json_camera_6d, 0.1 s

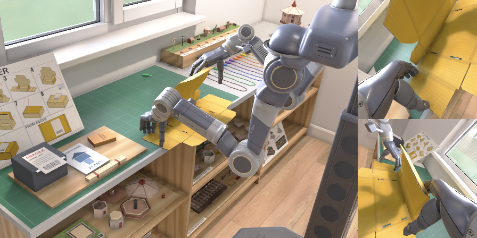R 112 -159 1619, -25 88 40, -93 -10 -35, 96, tips 15 -13 122, 21 108 123, 4 107 124, -13 108 121, -27 103 103. L -82 64 1465, -7 86 51, 41 49 -77, 77, tips 15 0 124, 21 -93 126, 5 -92 125, -12 -94 122, -27 -94 107. Base. Camera 1572, 6 -86 -50
{"right": {"position": [0.112, -0.159, 1.619], "rotation": [0.269, 0.459, -0.846, -0.930, -0.104, -0.353], "gripper": 0.096, "thumb": [0.015, -0.013, 0.122], "index": [0.021, 0.108, 0.123], "middle": [0.004, 0.107, 0.124], "ring": [-0.013, 0.108, 0.121], "little": [-0.027, 0.103, 0.103]}, "left": {"position": [-0.082, 0.064, 1.465], "rotation": [0.908, -0.156, 0.388, 0.413, 0.486, -0.770], "gripper": 0.077, "thumb": [0.015, 0.000, 0.124], "index": [0.021, -0.093, 0.126], "middle": [0.005, -0.092, 0.125], "ring": [-0.012, -0.094, 0.122], "little": [-0.027, -0.094, 0.107]}, "base": [0.000, 0.000, 0.000]}

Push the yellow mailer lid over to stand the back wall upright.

{"right": {"position": [0.119, -0.154, 1.623], "rotation": [0.310, 0.458, -0.833, -0.919, -0.078, -0.385], "gripper": 0.096, "thumb": [0.015, -0.014, 0.122], "index": [0.021, 0.107, 0.124], "middle": [0.004, 0.108, 0.124], "ring": [-0.013, 0.108, 0.120], "little": [-0.028, 0.105, 0.101]}, "left": {"position": [-0.081, 0.077, 1.471], "rotation": [0.909, -0.160, 0.385, 0.413, 0.479, -0.775], "gripper": 0.078, "thumb": [0.015, -0.001, 0.125], "index": [0.021, -0.094, 0.126], "middle": [0.004, -0.094, 0.126], "ring": [-0.012, -0.094, 0.122], "little": [-0.027, -0.096, 0.106]}, "base": [0.000, 0.000, 0.000]}
